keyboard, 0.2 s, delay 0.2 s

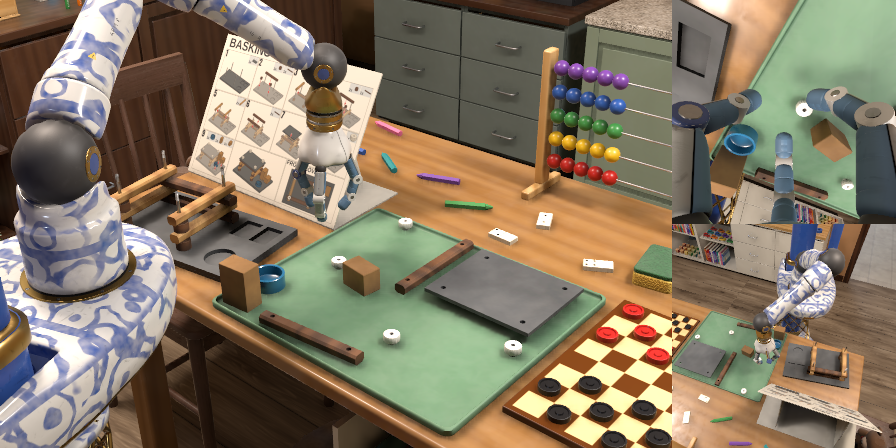R -49 736 1404, -4 100 2, 77 4 -64, 46, tips 0 -31 146, 27 16 147, -27 16 146. Base. Camera 840, -2 48 88, 100 4 0

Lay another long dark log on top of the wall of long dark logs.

> d43 f6 s15 e1 x1
